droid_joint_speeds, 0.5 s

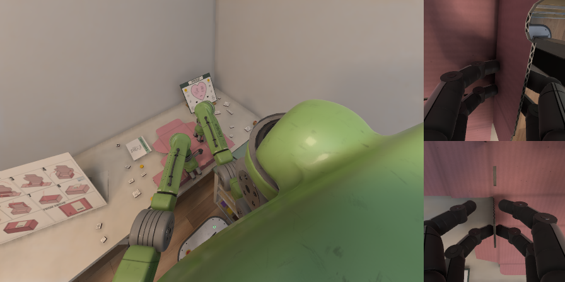R joints 21 -12 59 61 46 -123 -66, 512 -345 57, 17 -1 -98, 3 100 -1, 28, tips 18 -31 147, 18 13 147, -18 7 143, -18 -7 143. L joints -47 11 50 33 54 -127 93, 373 -170 17, -20 -1 -98, -98 1 20, 0, tips 18 13 144, 18 0 142, -18 -1 142, -18 12 145. Torso joints 746. Base. Head -41 54. Camera 84 -46 743, 44 -38 -81, -66 -75 0

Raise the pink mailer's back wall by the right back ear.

[0.00, -0.20, 0.07, 0.18, -0.04, -0.03, 0.00, 0.78, 0.000, 0.000, 0.000, 0.000, 0.000, 0.000, 0.000, 0.000, 0.000, 0.000, 0.000, 0.000, 0.00, 0.00, 0.00, 0.00, 0.00, 0.00, 0.00, 1.00, 0.000, 0.000, 0.000, 0.000, 0.000, 0.000, 0.000, 0.000, 0.000, 0.000, 0.000, 0.000, 0.000, 0.000, 0.000, 0.000, 0.00, 0.00]
